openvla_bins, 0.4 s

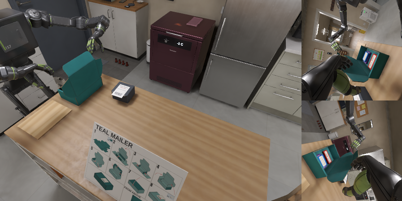R -557 -110 921, 59 48 65, 22 -87 45, 72, tips 15 3 124, 21 90 125, 4 90 125, -12 90 122, -28 93 108. L -377 -340 1204, 20 95 22, 73 -30 61, 71, tips 15 -4 125, 21 -90 125, 4 -90 126, -13 -91 122, -28 -93 108. Base. Camera 1702, 3 -70 -71

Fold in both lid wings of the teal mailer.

136 142 127 95 116 51 190 128 128 128 128 128 128 128 128 128 128 128 128 128 128 128 143 125 119 95 200 135 191 128 128 128 128 128 128 128 128 128 128 128 128 128 128 128 128 128 128
